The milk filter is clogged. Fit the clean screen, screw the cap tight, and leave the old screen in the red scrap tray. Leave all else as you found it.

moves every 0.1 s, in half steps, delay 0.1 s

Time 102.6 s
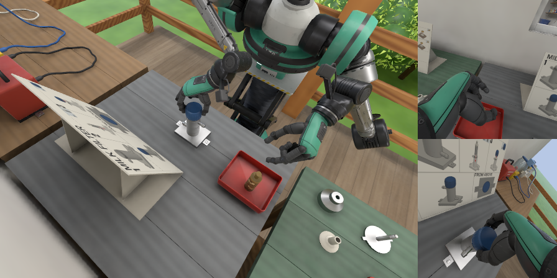C557 R500624358501600500405501530049t516514624i524578625m506578625r490543556l478542551e487548422 L549603313430571506509500600025t515481624i515426625m506456574r490460566l478461560e649625345

R500500500502570502500t501499500i499500500m500500501r500499500
R500500502502540500500t501498500i499501500m500501500
Rt501499500
hold
hold
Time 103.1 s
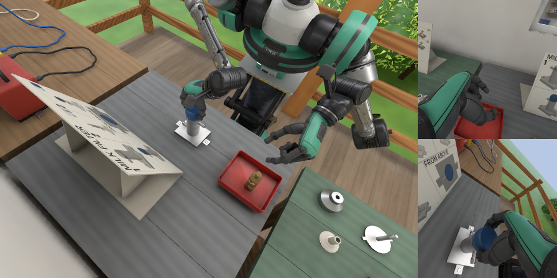C557 R500624359500600501433500574053t515512624i523580625m506580625r490542556l478542551e491552415 L549603313430571506509500600025t515481624i515426625m506456574r490460566l478461560e650625345

R502500500500502500500t500497500i500503500m500503500
R500500500500498500500t500492500i500510500m500509500r500499502l501498502
R500500500500476500500i500511500r500498506l500499503
R500498500498450498500i500506500r500500505l501498505e493480520
R500498502498424498500r500499503l500499503
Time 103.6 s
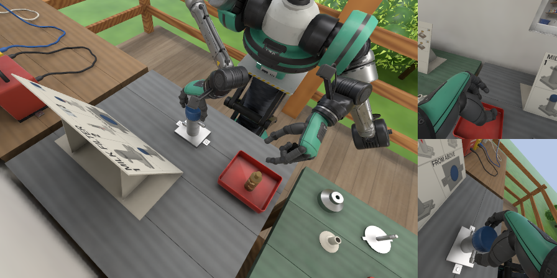C557 R500624358501600500421500561070t515505625i523590625m506588625r490541561l478540555e490550417 L549603313430571506509500600025t515481624i515426625m506456574r490460566l478461560e650625345

R500498502498406500500r500500502l500500502
R500498500498400500500r500500502l500500502e467478555
R500498500498398500500r500500502
R500500502498398498500r500500502e457492573
R500500502500400498500r500500502l500500501
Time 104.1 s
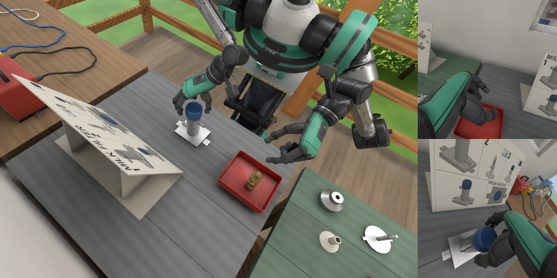C557 R500624358500600500404500472071t515504624i523590625m506589625r490541564l478540558e481546433 L549603313430571506509500600025t515481624i515426625m506456574r490460566l478461560e650625345

R500498502498400498500r500500502l500500501e452514584
R500500500498398498500
R500500500498398498500r500499501l501500501e455534586
R498500500497400496500
R498498500497408496500l501499501
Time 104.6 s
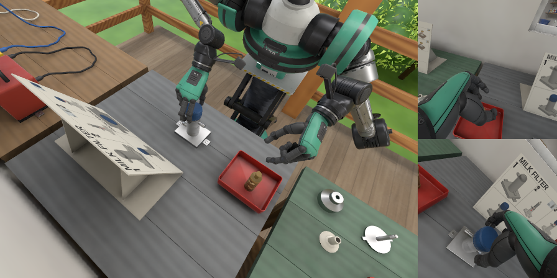C557 R500624359500600501468501405071t515504624i523590625m506589625r490540566l479540559e469553454 L549603313430571506509500600025t515481624i515426625m506456574r490460566l478461560e650625345

R496500501498416498500e481538538
R498498498498420498500
R498498498497422496500
R496498499497422496500
R496500499499418496500
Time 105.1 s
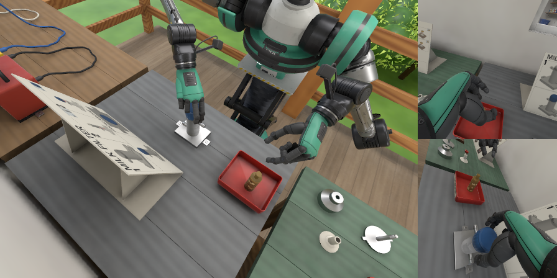C557 R500624359499600500543501410071t515504624i523590625m506589625r490540566l479539560e464564459 L549603313430571506509500600025t515481624i515426625m506456574r490460566l478461560e650625345

R498500498500410498500
R500500500500404498500e501536441
R500500500500400498500
R502500500500398498500e519520415
R502502500502398498500
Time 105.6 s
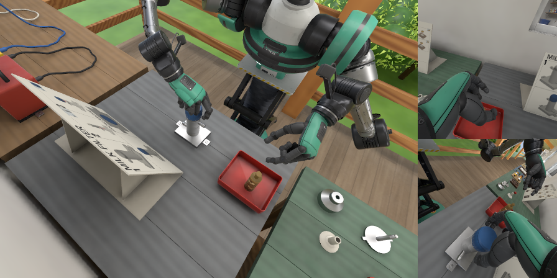C557 R500624359499600500595500469071t515504624i523590625m506589625r490540566l479539560e464572448 L549603313430571506509500600025t515481624i515426625m506456574r490460566l478461560e650625345

R502500500502398498500e538510406
R502502500500398500500
R500500500500398500500e550500416
R500500500500398502500t500501500i500499500m500499500
R500500500500410502500t500502500
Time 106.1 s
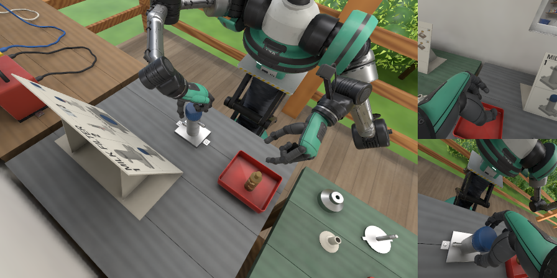C557 R500624358501600499574500567070t515504624i523590625m506589625r490540566l479539560e476575421 L549603313430571506509500600025t515481624i515426625m506456574r490460566l478461560e650625345

R502500502502428502500t500513500i500494500m500494500r500501498l500501499e537486459
R500498500502456502500t500503500i500497500m500497500r500501500l500501500
R500498500500484502500t500504500i500492500m500495500e511484492
Rt500503500i500495500m500495500r500500501
R500500502500504502500t500504500i500495500l500499500
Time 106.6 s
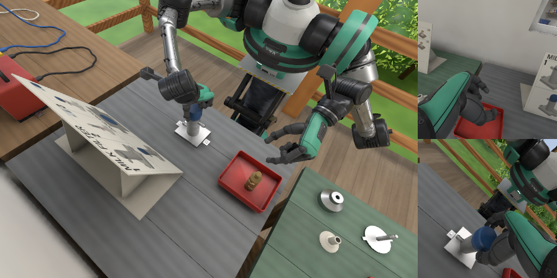C557 R500624358501600500546500589058t515510625i523583625m506583625r490541566l479540560e482572415 L549603313430571506509500600025t515481624i515426625m506456574r490460566l478461560e650625345

R500500500500522500500t500504500i500496500m500496500
R500500500500548500500t500505500
R498500500502576500500t501520497i499490499m500491498r500500497l500500498e468502536
R498500502502596500500t503534491i499484497m500485496l501500497
R498498502502608500500t504533491i499483497r500500497
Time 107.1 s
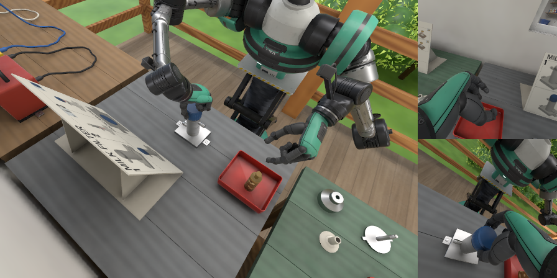C557 R500624358500600501579500561048t514515624i523579625m506578625r490541565l479539558e478573420 L549603313430571506509500600025t515481624i515426625m506456574r490460566l478461560e650625345

R500498502502610500500t504529493r500500497l501501497e450494593
R501498504500610500500t504521496i499488498m500489498
R501498504500612500500t504515498i498491499m500492499r500500497l500500498e464482602
R500498502500612500500t504511498i499493499m500495499r500500497l500500498
R500498502500610500500t504508499i499495499m500496499l500500498e490466587
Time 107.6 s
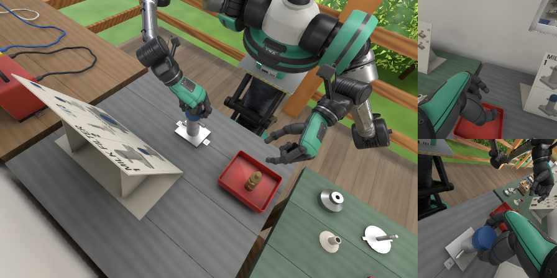C557 R500624358499600501589501454048t514515624i524578625m506578625r491540560l479539554e464569448 L549603313430571506509500600025t515481624i515426625m506456574r490460566l478461560e650625345

R503498504500602500500t504506500i499496500m500497500r499501497l500501498
R503498504500590500500t503505500m500498500r499501499
R504498501500584500500t503506500l500501500e516442530
R504500501500580500500t503509499i500495499m500496499r500501500
R505500503502576500500t503512498i500494499r500501499l500501500e522446500
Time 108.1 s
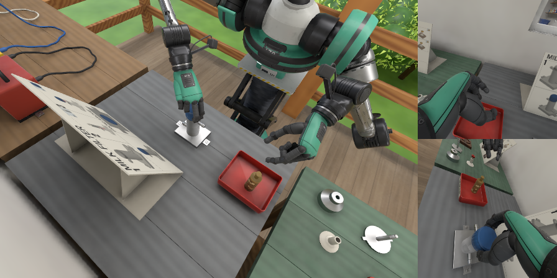C557 R499624358500600500531500405050t514514625i523578625m506578625r490541558l479541553e465559459 L549603313430571506509500600025t515481624i515426625m506456574r490460566l478461560e650625345

R505500503502576502500t504512499l500501499e512478486
R505502503503584504500m500495500r500501498e501504471
R504500501502594502500l500500499
R504502499502602502500t504509499
R504502499503608504500t504508499i499494500m500496499
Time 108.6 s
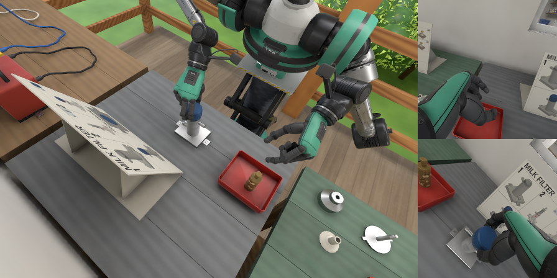C557 R499624359501600500453501412049t515515625i524579625m506578625r490543556l478542551e469553454 L549603313430572506509500600025t515481624i515426625m506456574r490460566l478461560e650625345

R504502499503610504500t503507499i499495500e551468403
R504502499502610502500m501497500r500500501l501500501
R502500500504610501500m501497500
R502502498504610501500t503511499i499494499m500496499e557498414
R502502498504610501500r500500499e557504422
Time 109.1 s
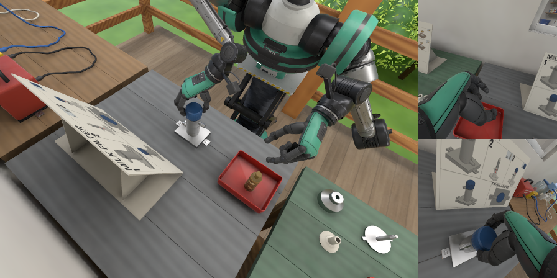C557 R500624359501600500400501495049t515514624i523579625m506578625r490542557l479542552e480548431 L549603313430571506509500600025t515481624i515426625m506456574r490460566l478461560e650625345

R502500498502610502500t503509499i500495499l500500499
R502500498502596502500t501504500i500498500m500499500r500500499e529526450
R500500498502576502500t500499500i500500501m501500500r500500501l500500501
R500500498502546500500t500498500i500501500m501501500r500500501l500500501
R500500500502518500500i500501500
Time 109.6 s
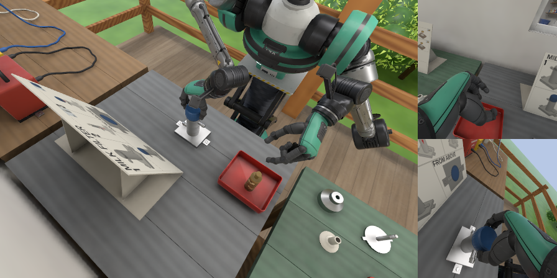C557 R500624359500600500432500573052t514513624i524580626m506579625r490542557l478542552e491552415 L549603313430571506509500600025t515481624i515426625m506456574r490460566l478461560e650625345

hold
R500500500
Rt501498500i500502500m499502500
R500500500500502500500t501492500i500507500m499509500r500500502l500500501
Rt500491500i500508500m500511500
R500500500500480500500t500494500i500506500m500507500r500497504l501498504
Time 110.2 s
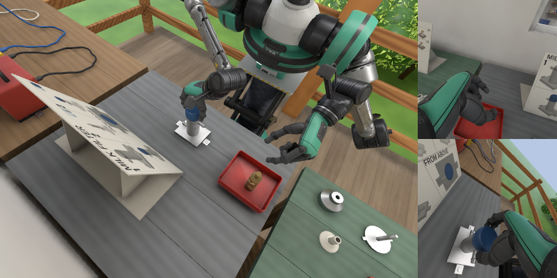C557 R500624358500600501434499575062t515508624i524585625m506585625r490542558l478541553e491553415 L549603313430571506509500600025t515481624i515426625m506456574r490460566l478461560e650625345

R500498500498454498500t500498500i500503500r500497504l500499503e495480517
R500498502498428498500r500498504
R500498502498410500500l500500502
R500498502498400500500r500500502e469476554
R500500502498398498500r500500502
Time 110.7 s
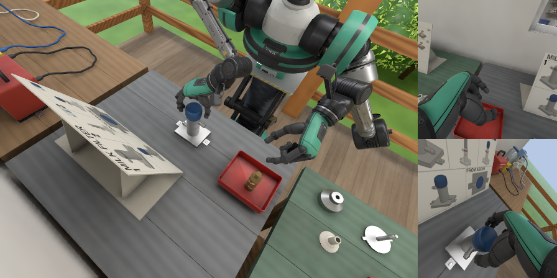C557 R500624358500600500403500524071t515504624i524589626m506590625r490539564l478540557e487549421 L549603313430571506509500600025t515481624i515426625m506456574r490460566l478461560e650625345

R500500502500398498500l500500501e456490571
R500498500498400498500r500501501
R500498500498400498500r500501501l500500501e452510584
R500500502498398498500l501499502
R500500500498398498500e455530588
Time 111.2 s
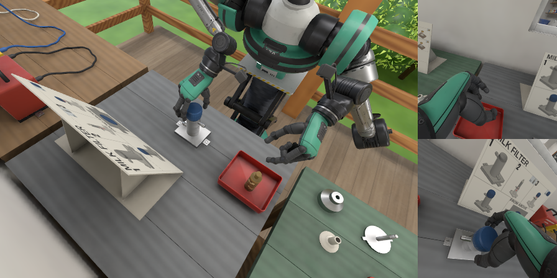C557 R500625358500600501425501434071t515504624i524589626m506590625r490540566l478540559e476547440 L549603313430571506509500600025t515481624i515426625m506456574r490460566l478461560e650625345

R498498500498400498500
R498498500498406498500
R498498500497414496500e478538545
R496498499497420496500
R495498497497422496500
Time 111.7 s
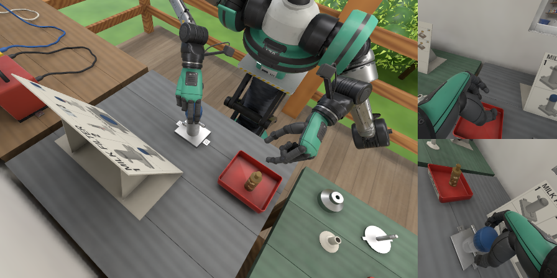C557 R500624359499600501504501400071t515504624i524589626m506590625r490540566l479539560e467556458 L549603313430571506509500600025t515481624i515426625m506456574r490460566l478461560e650625345

R498500498497422496500
R498500500500418498500
R498500500500412498500
R500500498500406498500
R500500498500402498500e508530431
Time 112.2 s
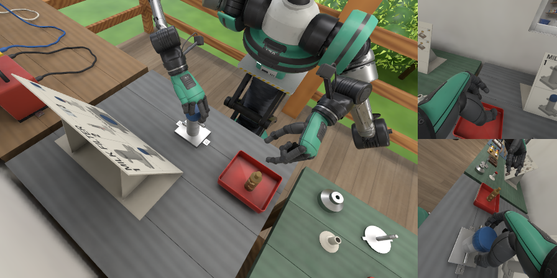C557 R500624359499600500580501440071t515504624i524589626m506590625r490540566l479539560e463571452 L549603313430571506509500600025t515481624i515426625m506456574r490460566l478461560e650625345

R500500500500398498500
R500500500500398498500e526514410
R502502500500398498500
R502500500500398500500e543504405
R500500500500396500500
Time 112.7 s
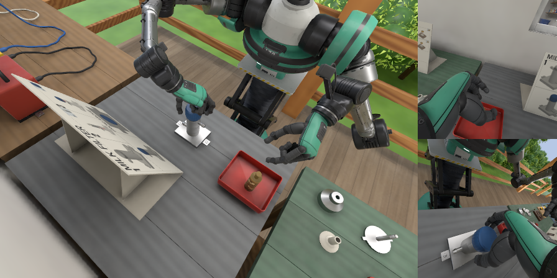C557 R500624358501600499595500531071t515504624i524589626m506590625r490540566l479539560e471575430 L549603313430572506509500600025t515481624i515426625m506456574r490460566l478461560e649625345

R500500500500396502500e553498421
R502502502500408502500t500501500
R502498500500424502500t500511500i500495500m500495500r500500499l500500499e539484456
R500500500502448502500t500502500i500498500m501498500r499500500e530476474
Rt500506500i500494500m501493500
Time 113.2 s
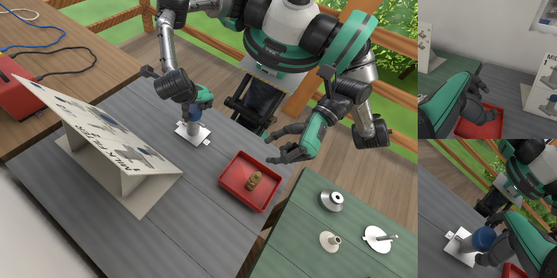C557 R500624358501600500547499588062t515510624i524586626m506587625r490540566l479539559e481573416 L549603313430571506509500600025t515481624i515426625m506456574r490460566l478461560e650625345

Rt500504500m500495500
R498500502500502502500t500504500i500495500m500495500
R498500500500518502500t500504500i500495500m500495500r501500500
R500498500500544502500i500499500m500498500
R500498500500570500500t501517498i499492499m500492498r500500498l500500499e470500534
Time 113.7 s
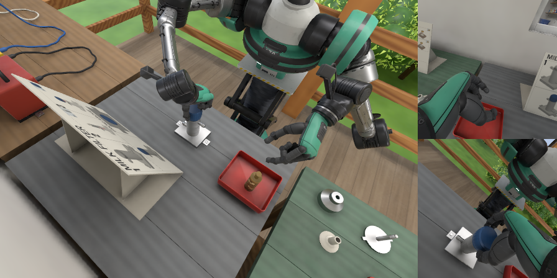C557 R500624358500600500559500581052t515513625i524581626m507580625r490540566l479539559e480573417 L549603313430571506509500600025t515481624i515426625m506456574r490460566l478461560e650625345

R500500500500592500500t502531493i499485498m499485496r500500497l501500497
R498500502502606500500t504537489i499482497m499483495e449498576
R501498504502610500500t504530493i499485498m499486497r500500497l501501497
R501498504500612500500t504525494i499487498m500487497r500500497e453488600
R500498502500612500500t504518497i499490499m500491499l500500498
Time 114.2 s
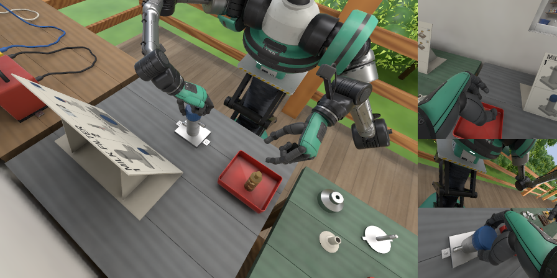C557 R500625358499600501600501498047t513516624i524579625m506578625r490540562l479540555e468571437 L549603313430571506509500600025t515481624i515426625m506456574r490460566l478461560e650625345

R500498502500610498500t503513498i499493499m500493499r500500497l500500498e473476598
R502498502500610500500t503510499i499495500m500495500l500500498
R502498502500604500500t502508499i499496499m500496499r500501497l500501498
R502500502500594498500t502506500i499497500m500498500e507452550
R504500501500584500500t502504500i500498500m500499500r499502500l500501500
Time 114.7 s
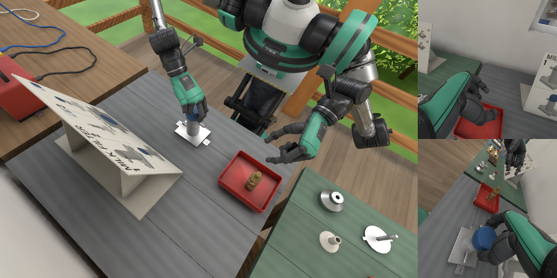C557 R499625358500600501561501421049t514515624i524579625m506578625r490540558l479540553e464565455 L549603313430571506509500600025t515481624i515426625m506456574r490460566l478461560e650625345

R504500501500578502500t503505500r499501502l500500502
R504500501500574500500t503509499i500497500m500497500
R503500504502572500500t504513498i499495499m500495499r500501500l501500500e519462492
R503502504502576502500t504514498r500501498l500501498e505496481
R504502501503586504500t504511499e503502463
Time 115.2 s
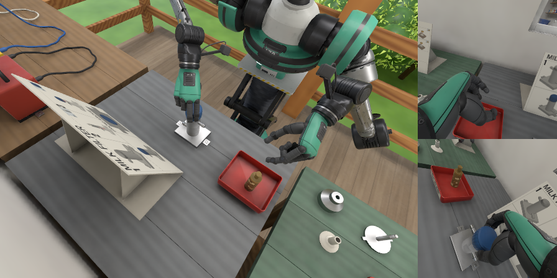C557 R499625359501600501486501401049t514515624i523579625m506579625r490542559l479541553e469551457 L549603313430571506509500600025t515481624i515426625m506456574r490460566l478461560e650625345

R504502499502594502500t503509499r500501498l500501498
R504502499502602502500r500501498
R502502500503608504500e550466405
R502502500505612503500t503510499
R502502500504612501500e558486404
